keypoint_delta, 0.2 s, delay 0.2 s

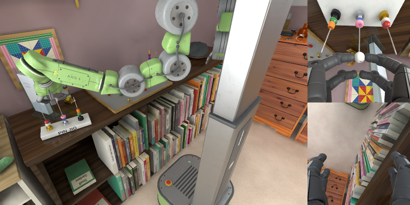R 469 463 1226, 0 100 0, -93 0 37, 126, tips 18 -74 147, 18 74 147, -18 74 147, -18 -74 147. L -453 381 639, -30 79 54, -87 0 -49, 15, tips 18 17 131, 18 -14 130, -18 -10 129, -18 9 129. Base. Camera 549, -2 55 83, 100 3 0

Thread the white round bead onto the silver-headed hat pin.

R500500500500500500500500500 L500549501514500507488500492t500496498i500504499m500500500r500500500 B500500500
